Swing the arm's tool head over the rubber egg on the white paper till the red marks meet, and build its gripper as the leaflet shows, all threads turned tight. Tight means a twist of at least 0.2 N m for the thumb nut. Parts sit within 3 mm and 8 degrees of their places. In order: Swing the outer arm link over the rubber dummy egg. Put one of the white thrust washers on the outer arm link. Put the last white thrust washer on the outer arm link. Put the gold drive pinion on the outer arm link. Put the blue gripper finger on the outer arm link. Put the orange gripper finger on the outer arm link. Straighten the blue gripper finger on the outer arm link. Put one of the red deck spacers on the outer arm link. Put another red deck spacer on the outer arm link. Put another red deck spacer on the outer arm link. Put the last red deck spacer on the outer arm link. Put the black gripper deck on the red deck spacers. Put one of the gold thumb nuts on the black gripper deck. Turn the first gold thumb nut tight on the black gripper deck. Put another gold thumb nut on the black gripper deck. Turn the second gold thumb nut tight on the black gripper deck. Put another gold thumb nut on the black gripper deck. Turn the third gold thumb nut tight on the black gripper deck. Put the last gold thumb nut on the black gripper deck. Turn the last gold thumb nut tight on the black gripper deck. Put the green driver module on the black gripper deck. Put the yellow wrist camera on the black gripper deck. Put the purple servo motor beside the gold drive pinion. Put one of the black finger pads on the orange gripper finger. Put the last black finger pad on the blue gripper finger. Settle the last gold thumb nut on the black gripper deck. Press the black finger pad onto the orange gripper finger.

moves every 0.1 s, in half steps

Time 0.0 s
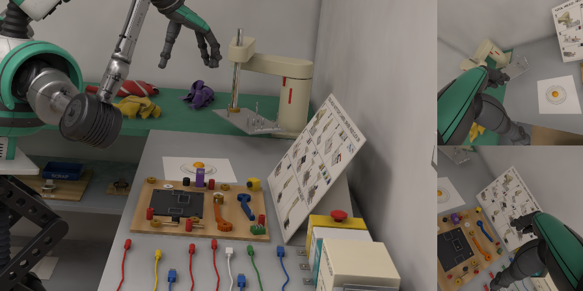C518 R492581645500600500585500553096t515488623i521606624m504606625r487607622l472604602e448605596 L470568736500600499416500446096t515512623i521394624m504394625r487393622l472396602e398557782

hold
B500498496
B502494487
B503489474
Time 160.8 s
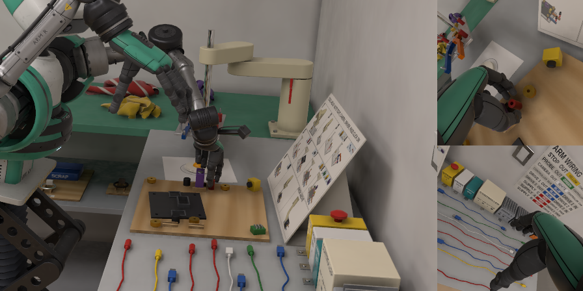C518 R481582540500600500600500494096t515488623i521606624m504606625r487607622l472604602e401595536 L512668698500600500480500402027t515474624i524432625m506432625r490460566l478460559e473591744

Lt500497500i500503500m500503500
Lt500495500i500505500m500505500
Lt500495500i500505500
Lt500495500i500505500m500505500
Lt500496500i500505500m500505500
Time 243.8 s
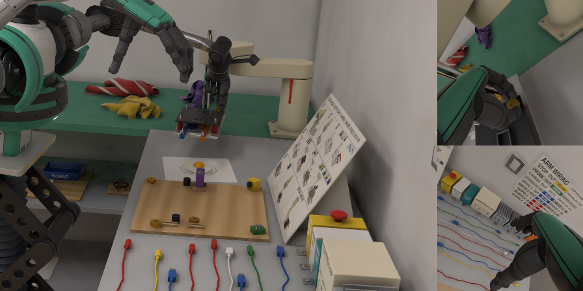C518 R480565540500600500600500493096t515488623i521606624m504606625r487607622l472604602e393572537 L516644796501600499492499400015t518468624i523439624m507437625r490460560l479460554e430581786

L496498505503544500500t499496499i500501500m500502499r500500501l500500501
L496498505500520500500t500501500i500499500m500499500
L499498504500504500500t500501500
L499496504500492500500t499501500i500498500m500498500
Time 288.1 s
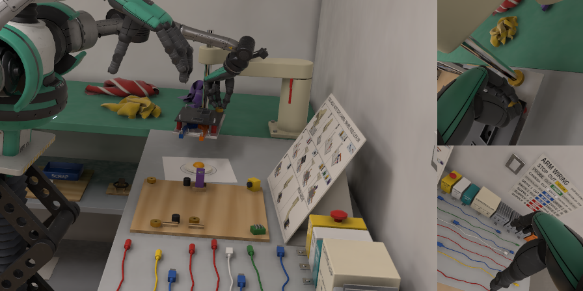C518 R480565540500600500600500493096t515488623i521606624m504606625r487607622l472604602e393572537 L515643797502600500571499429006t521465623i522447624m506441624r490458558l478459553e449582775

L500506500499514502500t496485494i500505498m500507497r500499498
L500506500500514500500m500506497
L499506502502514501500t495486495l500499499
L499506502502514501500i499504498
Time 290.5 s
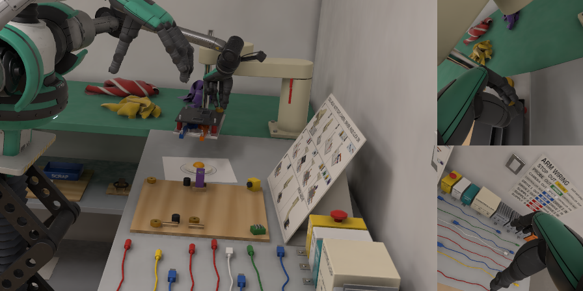C518 R481565540500600500600500493096t515488623i521606624m504606625r487607622l472604602e393572537 L516643797502600500536499407003t524463623i523448623m506441624r490457556l478458551e440581781

L496500499499506502500i499504499
L496500499500510503500
L496500499502516501500
L496500499500518500500
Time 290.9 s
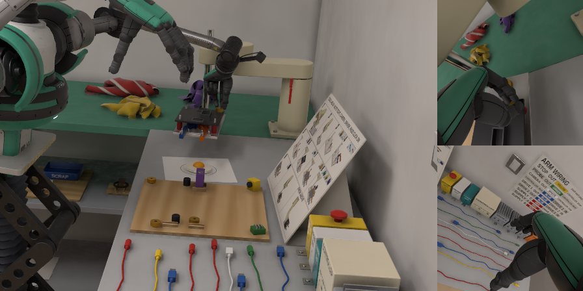C518 R481565540500600500600500493096t515488623i521606624m504606625r487607622l472604602e393572537 L516643797501600500530500404003t525462623i523448623m506442624r490457556l478458551e438581782

L494500500500516500500
L493500499499510502500
Lt492489496i499502499m500505498
hold
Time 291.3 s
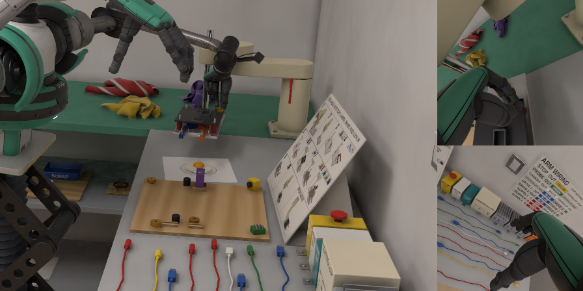C518 R481565540500600500600500493096t515488623i521606624m504606625r487607622l472604602e393572537 L516643797501600500522499403002t525462622i522448623m506442623r490457556l478458551e437581783

hold
L497498500500500500500
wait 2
L496498499
Lt495492497i500501499m500504499
Lt493499499i501495501m500499500r500501502l501502502
Lt491510501i501487502m501491501r500502506l501503504
Lt491515502i502482502m501488502r500502509l501502507
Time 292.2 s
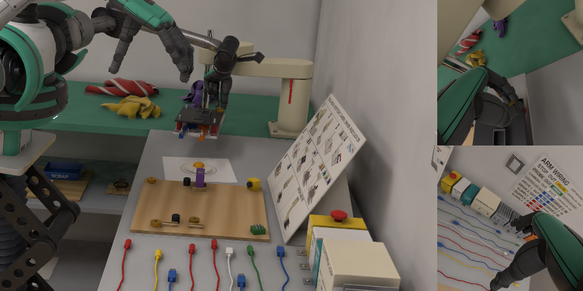C518 R481565540500600500600500493096t515488623i521606624m504606625r487607622l472604602e393572537 L516643797502600500522500403007t523464622i523443624m506440624r490458558l478460553e437581783

Lt491515502r500502507l500501506
Lt494512501r500501505
Lt498504500i500498500l500500502
Lt501500500
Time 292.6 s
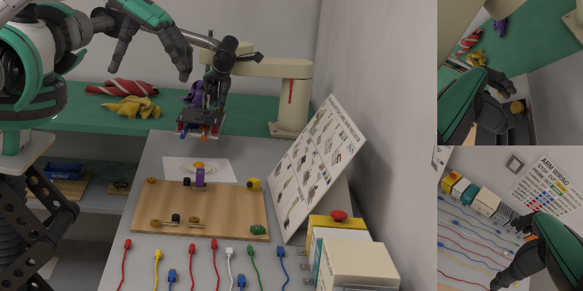C518 R480565540500600500600500493096t515488623i521606624m504606625r487607622l472604602e393572537 L515643797501600500522499403035t513479624i524430625m507430625r490460566l478461559e436581783

hold
Lt501498500
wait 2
L501504496
L503508490500498500500
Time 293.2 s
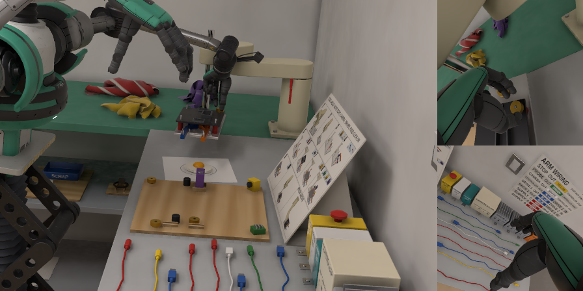C518 R480565540500600500600500493096t515488623i521606624m504606625r487607622l472604602e393572537 L516643797501600500522499403032t515477624i524430625m507430625r490460566l478461559e437581783

L502508491500484500500
L500502497500466500500
L500500500500450500500
L500500500499442502500
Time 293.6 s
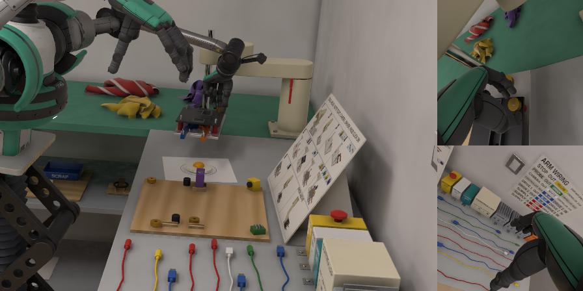C518 R480565540500600500600500493096t515488623i521606624m504606625r487607622l472604602e393572537 L516644796502600500543499410032t515477624i524430625m507430625r490460566l478461559e442582780

L501498498499440502500
L500498500500442500500
L500500500500442500500
L499500502500442500500
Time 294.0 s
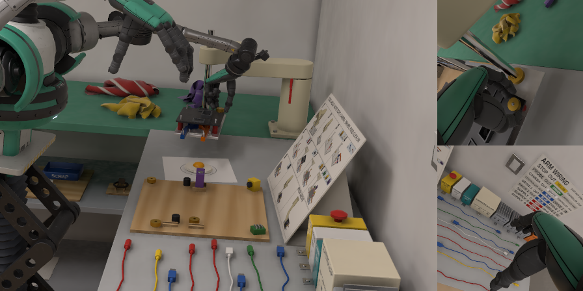C518 R480565540500600500600500493096t515488623i521606624m504606625r487607622l472604602e393572537 L516644796501600500577499437032t515477624i524430625m507430625r490460566l478461559e452583772

L500500500500448500500
L500500500500456500500
L500500500500474500500
hold
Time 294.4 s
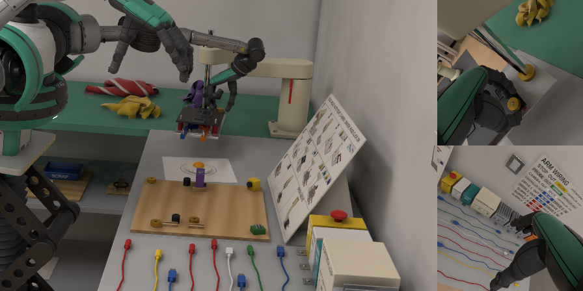C518 R480565540500600500600500493096t515488623i521606624m504606625r487607622l472604602e393572537 L516644796501600500593499464032t515477624i524430625m507430625r490460566l478461559e458586765

hold
L500498503
L502498504t500498500i500502500m500503500
Lt500492500i500507500m500509500
